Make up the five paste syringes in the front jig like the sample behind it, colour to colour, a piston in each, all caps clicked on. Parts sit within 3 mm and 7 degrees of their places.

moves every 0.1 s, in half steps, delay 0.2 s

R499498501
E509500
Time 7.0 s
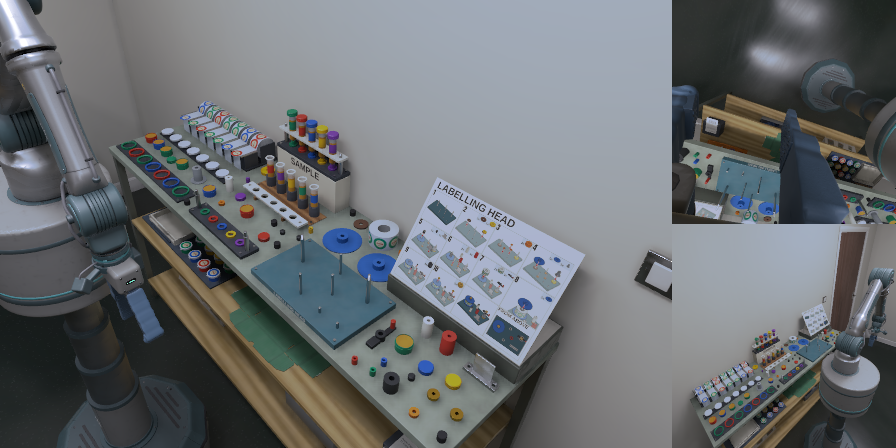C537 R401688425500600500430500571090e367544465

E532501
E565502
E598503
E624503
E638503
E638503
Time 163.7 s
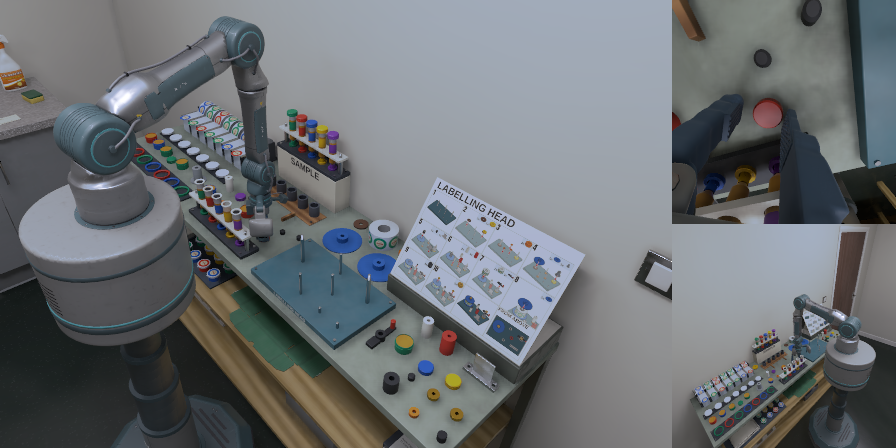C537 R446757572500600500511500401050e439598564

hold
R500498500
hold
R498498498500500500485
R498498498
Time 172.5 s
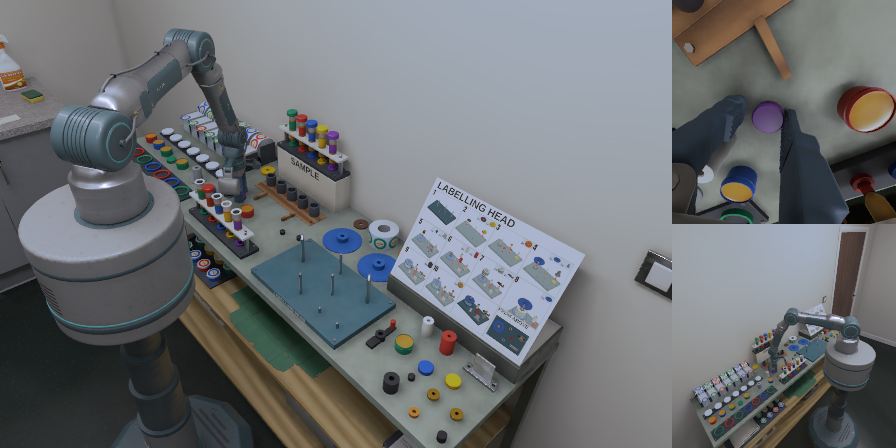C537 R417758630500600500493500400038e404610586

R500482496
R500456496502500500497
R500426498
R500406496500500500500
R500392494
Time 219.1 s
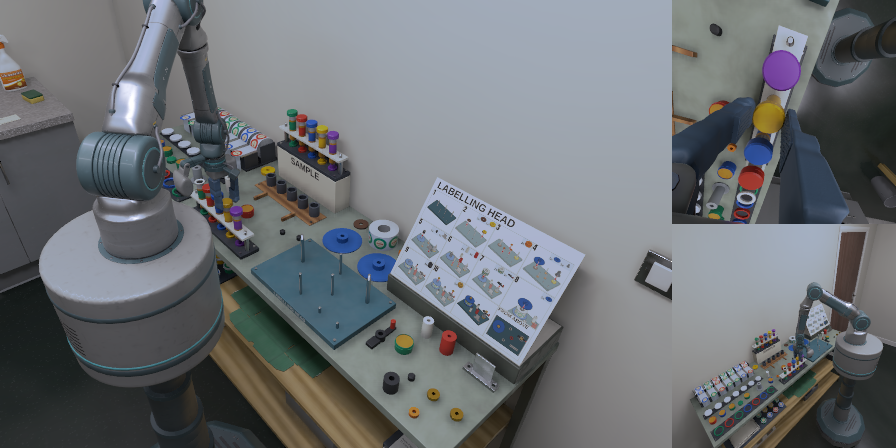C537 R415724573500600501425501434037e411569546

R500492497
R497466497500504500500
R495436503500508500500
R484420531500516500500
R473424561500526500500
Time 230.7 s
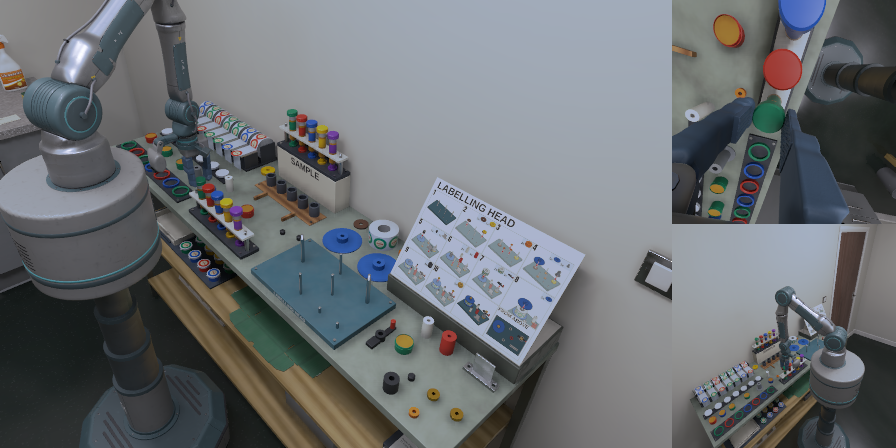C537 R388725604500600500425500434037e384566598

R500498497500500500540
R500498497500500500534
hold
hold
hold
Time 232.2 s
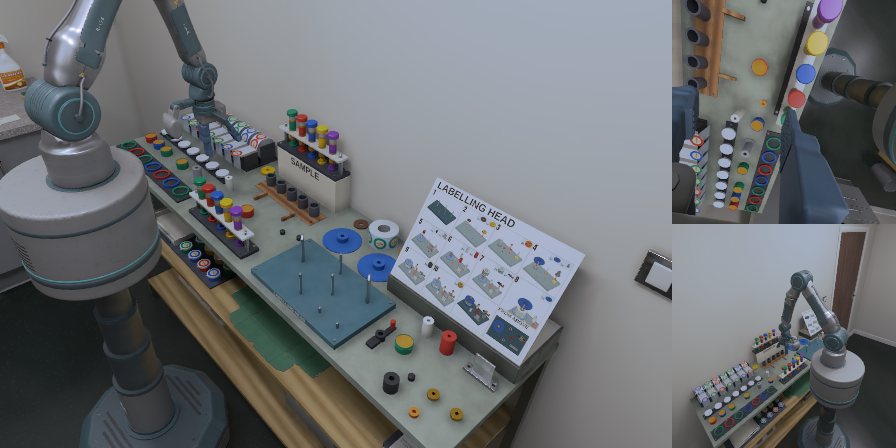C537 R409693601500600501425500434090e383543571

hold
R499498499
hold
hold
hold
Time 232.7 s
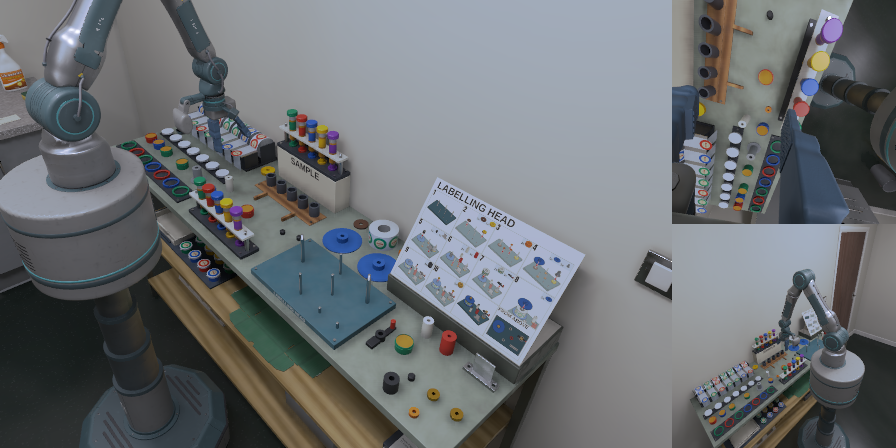C537 R413691601500600500425500434090e383542569

hold
hold
hold
hold
R499498499
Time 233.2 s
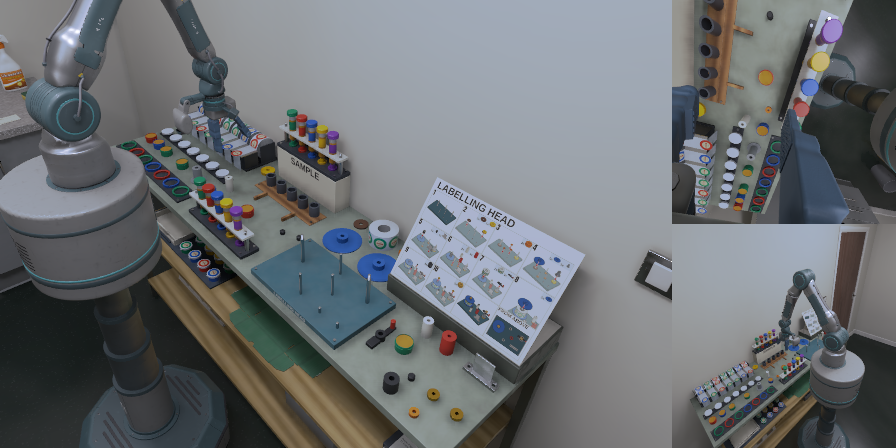C537 R413691601500600500425500434090e383542569

hold
hold
hold
hold
hold
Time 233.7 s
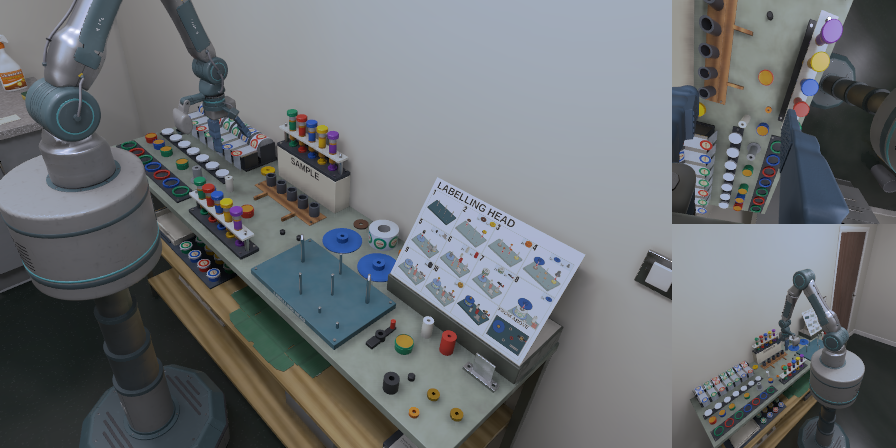C537 R413691601500600500425500434090e383542569

done
